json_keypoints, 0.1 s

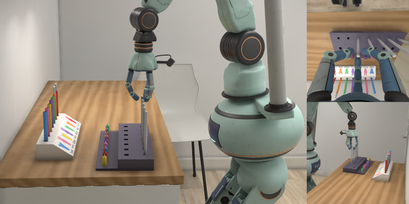R 325 103 170, 0 0 -100, 52 86 0, 22, tips 0 -20 146, 16 9 146, -16 9 146. Base. Camera 429 1638 558, -9 -96 -26, -100 9 2
{"arm": {"points": [324.5, 103.5, 289.6, 314.1, 85.5, 169.5, 335.9, 121.5, 169.6], "thumb": [0.0, -19.6, 146.0], "index": [16.4, 9.4, 146.2], "middle": [-16.1, 9.4, 146.4]}, "base": [0.0, 0.0, 0.000]}

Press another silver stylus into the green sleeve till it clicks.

{"arm": {"points": [324.2, 103.5, 279.2, 316.1, 88.7, 159.1, 334.0, 118.5, 159.2], "thumb": [0.0, -16.7, 146.1], "index": [13.2, 7.8, 146.3], "middle": [-12.1, 7.3, 146.4]}}
